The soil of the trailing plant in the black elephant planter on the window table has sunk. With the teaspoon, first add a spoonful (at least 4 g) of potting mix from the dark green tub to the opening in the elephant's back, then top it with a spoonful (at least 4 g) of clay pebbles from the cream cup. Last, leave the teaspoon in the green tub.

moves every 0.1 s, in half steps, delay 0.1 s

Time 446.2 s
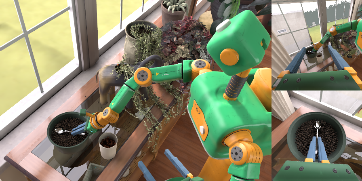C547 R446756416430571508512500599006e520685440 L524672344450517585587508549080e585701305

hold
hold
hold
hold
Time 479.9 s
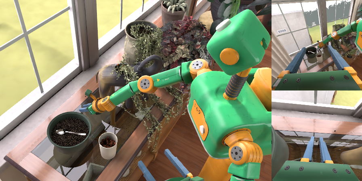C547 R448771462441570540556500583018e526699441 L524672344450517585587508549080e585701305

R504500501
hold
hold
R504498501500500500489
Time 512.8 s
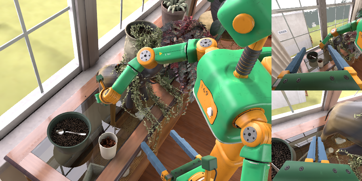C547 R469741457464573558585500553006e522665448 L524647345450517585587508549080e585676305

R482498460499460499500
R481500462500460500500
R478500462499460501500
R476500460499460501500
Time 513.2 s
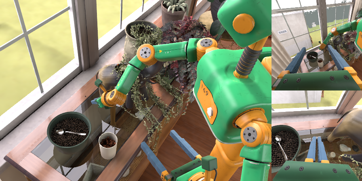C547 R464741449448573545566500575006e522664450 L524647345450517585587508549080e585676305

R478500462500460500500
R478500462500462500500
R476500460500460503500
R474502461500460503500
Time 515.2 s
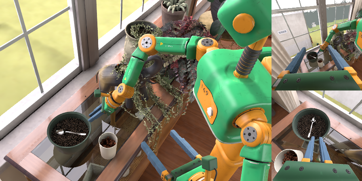C547 R470741425440580497495501600016e524658461 L524647345450517585587508549080e585676305

R604524485502486480500
R594536482502484483500
R579546477502482486500
R562558475502482489500
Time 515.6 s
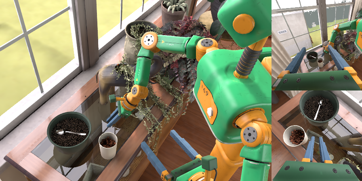C547 R488747421450586492484500599016e526661464 L524647345450517585587508549080e585676305

R545564476502486491500
R527568479500488494500
R513566482500492497500
R506556487499494499500
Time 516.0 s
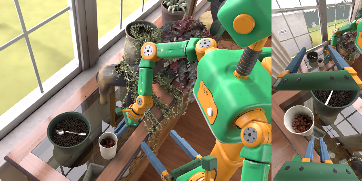C547 R494762416454588489476500597016e527670457 L524647344450517585587508549080e585676305

R502540491500496500500
R503522497
hold
hold
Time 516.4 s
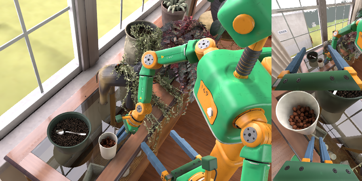C547 R495767415455588488474500597016e528674454 L524647344450517585587508549080e585676305

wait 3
R499500501
hold
hold
R501500501
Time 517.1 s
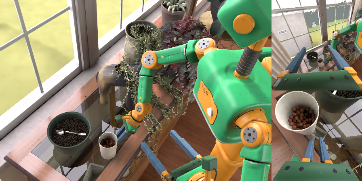C547 R494767415455588488474500597016e528674454 L524647344450517585587508549080e585676305

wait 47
R499508499
R496516496
R496518496
R499516499
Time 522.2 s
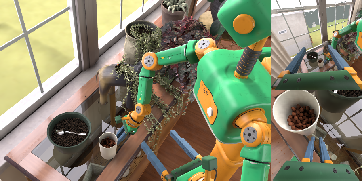C547 R493769415455588488474500597016e529676452 L524647344450517585587508549080e585676305

R501510501
R501504501
hold
hold
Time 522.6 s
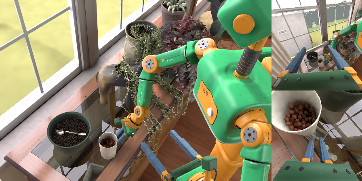C547 R493771414455588488474500597016e529677451 L524647344450517585587508549080e585676305

R501500501500500500492
hold
hold
hold
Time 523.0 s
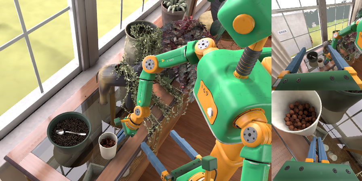C547 R493771414455588488474500597005e529677451 L524647344450517585587508549080e585676305

hold
R503494503
R503488505
R503482508
R504478511
R503484508
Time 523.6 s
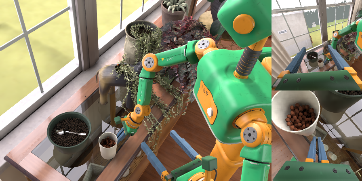C547 R494769415455588488474500597005e528675454 L524647344450517585587508549080e585676305

hold
hold
hold
hold
hold
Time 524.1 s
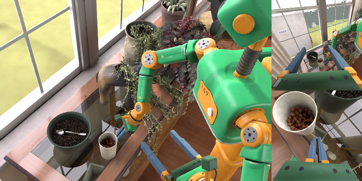C547 R494767416455588488474500597005e528674455 L524647344450517585587508549080e585676305

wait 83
R500478506
R497456513500504500500
R493438520500506500500
R487430523499506501500
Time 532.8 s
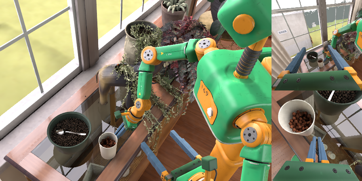C547 R493759418455588489476500597005e527668459 L524647344450517585587508549080e585676305

R473430527499508504500
R458436529499512507500
R442448526498514509500
R429458526498514511500
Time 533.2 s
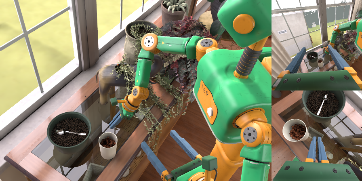C547 R484746423450586491483501599005e527660465 L524647345450517585587508549080e585676305

R416468522500514516500
R409476518500516518500
R412486512498516520500
R417494509498514520500
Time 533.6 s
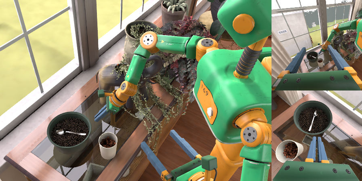C547 R466742427441580496494500600005e525660461 L524647345450517585587508549080e585676305

R422518506501512520500
R431542503501510520500
R448552499501506517500
R466544499499504513508
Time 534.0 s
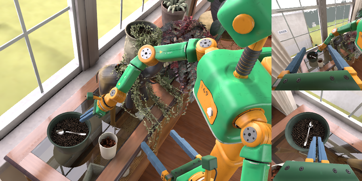C547 R451749427431573500501500600005e524670448 L524647345450517585587508549080e585676305

R484524500
hold
hold
R504496504500502500500
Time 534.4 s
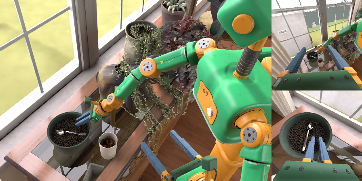C547 R449752427429571501502500600013e526675443 L524647344450517585587508549080e585676305

R509476511500510497500
R517448517500518494500
R526426525499528492500e477430547
R530416532496534489500
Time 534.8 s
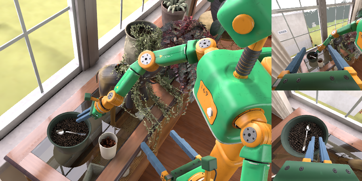C547 R452743430432573509513500599013e523666450 L524647344450517585587508549080e585676305

R534420540496538489500
R535428542496538489500
R535438545498538487500
R535444547496538489500
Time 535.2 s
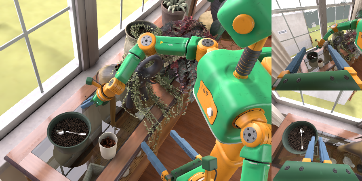C547 R458727438443579523539501592013e522654458 L524647345450517585587508549080e585676305

R537448549495540490500
R538450550495540490500
R538452550495540490500
R540456549495538490500
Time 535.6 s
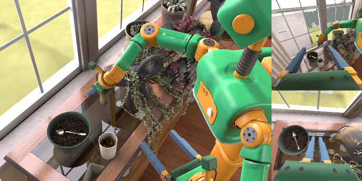C547 R465717448456583534562501578013e524648464 L524647345450517585587508549080e585676305

R541460550494540492500
R541464550495540493500
R543468551497540495500
R543470551496540496500
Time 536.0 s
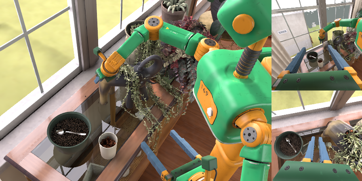C547 R473709458470586540581501559013e527645469 L524647345450517585587508549080e585676305

R546472551494540495500
R544474550494540495500e518484522
R546476551494540498500
R547476552494540498500
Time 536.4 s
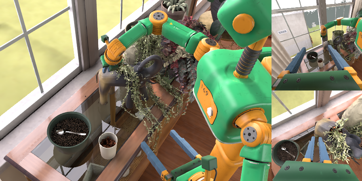C547 R481703468483589542594501534013e532642475 L524646345450517585587508549080e585676305

R550480552493540496500
R553484552493540496500
R556496555494540498500
R560508559494540498500
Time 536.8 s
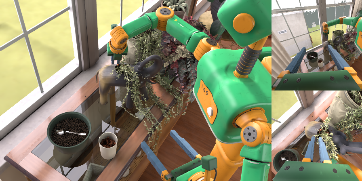C547 R491700479496592540600501507013e539642481 L524647345450517585587508549080e585676305

R566524558494538498500
R564536554496534499500
R552536544496526499500
R537528530497520500500
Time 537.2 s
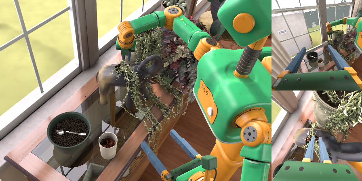C547 R503706490505593536599501484013e548645488 L524647345450517585587508549080e585676305

R519516514
R507506504
hold
hold
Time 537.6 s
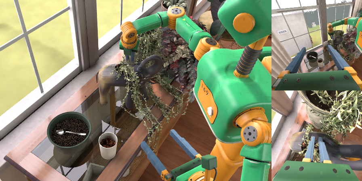C547 R505708492507593535598501479013e550646488 L524647345450517585587508549080e585676305

hold
hold
R504498498
hold
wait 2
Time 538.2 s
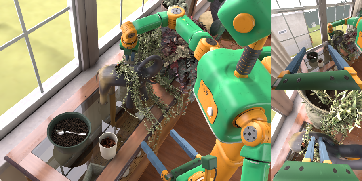C547 R506708492507593535598500479013e550646488 L524647345450517585587508549080e585676305

hold
R503500500
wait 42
R503510500
R503520500
R503528500
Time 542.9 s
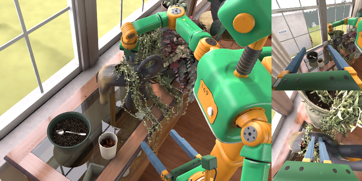C547 R506710492507593535598500479013e549646488 L524647345450517585587508549080e585676305

R503528500
R503522500
R503516500
R503518500
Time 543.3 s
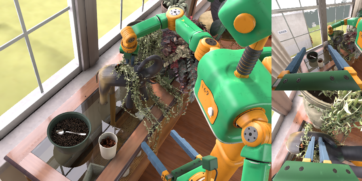C547 R506714492507593536598501479012e549647488 L525646344450517585587508549080e585676305

R503518500497500500495
hold
R496518502
hold
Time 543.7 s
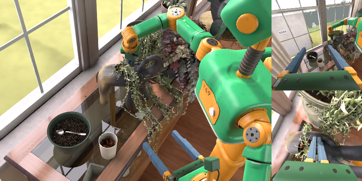C547 R507714492507593536598500479005e548647488 L526646344450517585587508549080e585676305

R496518502497500500500
R496510502
R495500503
R496484504
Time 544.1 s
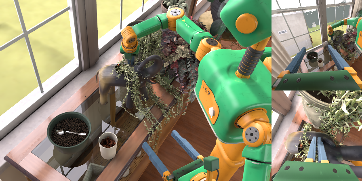C547 R506714492508593535598500479005e549647488 L525647345450517585587508549080e585676305

R499468504
R504472501
hold
R506496500
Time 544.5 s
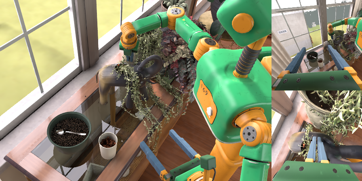C547 R506709493507593535598500479005e550646489 L524646345450517585587508549080e585676305

hold
hold
L501500499
R501500499
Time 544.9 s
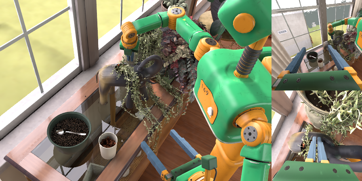C547 R506709493507593535598500479005e550646489 L524647345450517585587508549080e585676305

R501500499
hold
hold
hold
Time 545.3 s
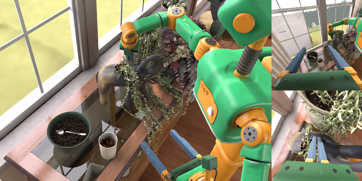C547 R506709493507593535598500479005e550646489 L524646345450517585587508549080e585676305

hold
hold
L503500500
hold
hold
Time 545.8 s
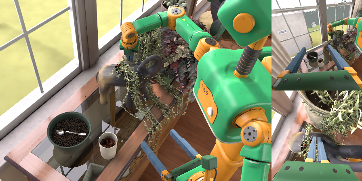C547 R506709493507593535598500479005e550646488 L524646345450517585587508549080e585676305

hold
hold
hold
hold
hold
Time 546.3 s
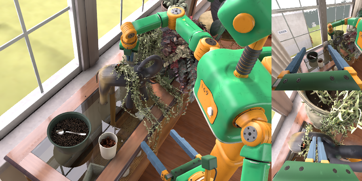C547 R506709493507593535598500479005e550646489 L524646345450517585587508549080e585676305

hold
hold
hold
hold
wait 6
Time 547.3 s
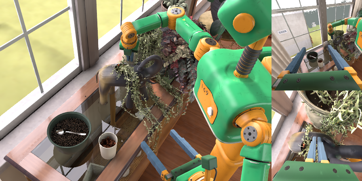C547 R506709493507593535598500479005e550646488 L524646345450517585587508549080e585676305

hold
hold
hold
hold
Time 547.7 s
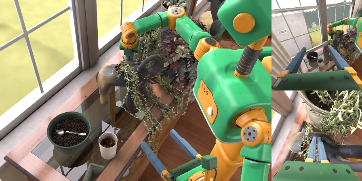C547 R506709493507593535598500479005e550646488 L524646345450517585587508549080e585676305

hold
hold
hold
hold
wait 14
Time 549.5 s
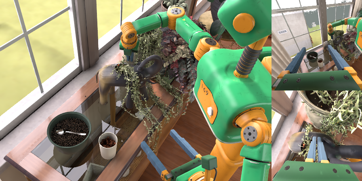C547 R506709493507593535598500479005e550646489 L524646345450517585587508549080e585676305

hold
hold
hold
hold
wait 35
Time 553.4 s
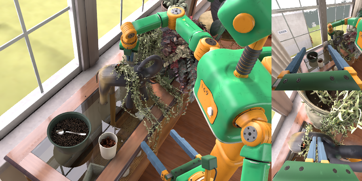C547 R506709493507593535598500479005e550646489 L524646345450517585587508549080e585676305

hold
hold
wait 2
R503500500500502500504
R503502500500512500500
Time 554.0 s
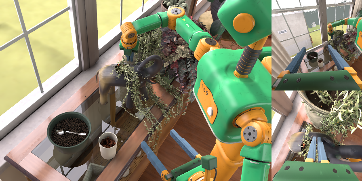C547 R506709493507593535598500479008e550646488 L524646345450517585587508549080e585676305

R503502500500522500500
R503504500500532500500
R504506501501536501505
R504506501501538501500
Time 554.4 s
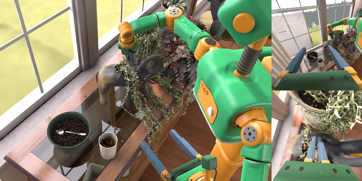C547 R506710493515593533591500459013e546646487 L524646345450517585587508549080e585676305

R503506500500536500500
R504510498500528500500
R503512500500518500500
R503514500500510500500
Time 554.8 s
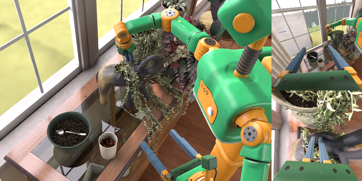C547 R506713493522593529580499440013e543647485 L524646345450517585587508549080e585676305

R503514500
R503514500
R503514500
hold
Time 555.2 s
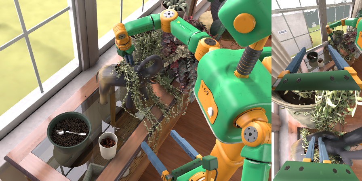C547 R506714493522593529580500439012e542647484 L525646344450517585587508549080e585676305

hold
hold
hold
hold
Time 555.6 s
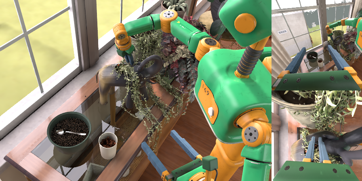C547 R506714493522593529580500440012e542647484 L525647344450517585587508549080e585676305

hold
hold
hold
hold
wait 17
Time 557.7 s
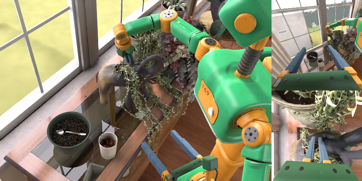C547 R506714493522593529580500440012e542647484 L525646344450517585587508549080e585676305

hold
hold
hold
hold
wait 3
